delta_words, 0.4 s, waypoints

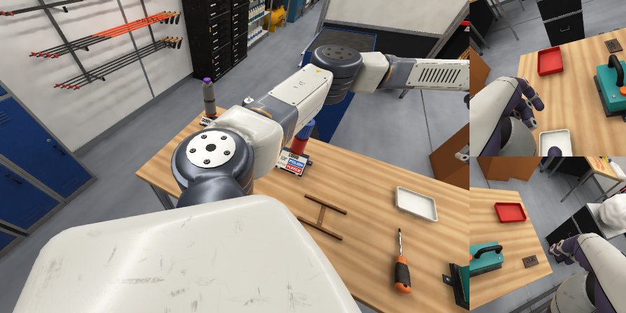R 576 193 -100, 0 100 0, 98 0 19, 96, tips 15 -12 123, 21 106 124, 4 106 125, -13 107 122, -28 104 102. L 610 367 282, -7 95 -30, -98 0 22, 33, tips 16 -14 109, 15 -80 110, 6 -43 74, -10 -40 66, -21 -39 59. Base. Head 79 49. Camera 648, 0 76 65, 100 0 0

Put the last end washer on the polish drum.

L left 142 down 53 away 38 ccw 3 open 1t500500500i501499500m500500500r500501500l500500499 B500500500 E499500
